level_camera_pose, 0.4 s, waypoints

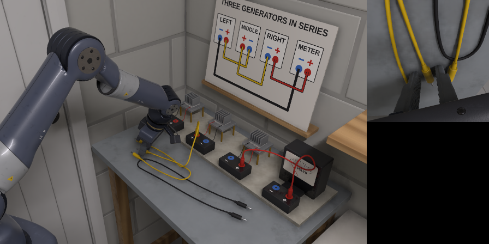R -126 745 950, -34 93 17, -43 0 -90, 24. Camera 760, 0 56 83, 100 0 0
R468686488466593517457500410024

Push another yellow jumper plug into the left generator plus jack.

R468686487466593517457500410000
